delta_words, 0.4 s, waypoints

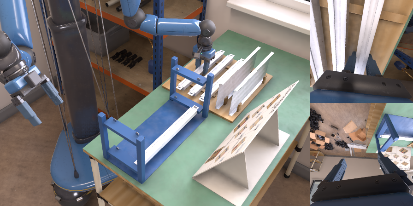R -300 705 721, 51 80 -30, 37 11 92, 94. L 231 1037 1347, 0 100 0, -78 0 63, 32. Camera 1070, 1 68 73, 100 -1 0

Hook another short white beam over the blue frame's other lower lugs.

R down 1 cw 1 L up 15 tipnear 1 cw 1 close 32
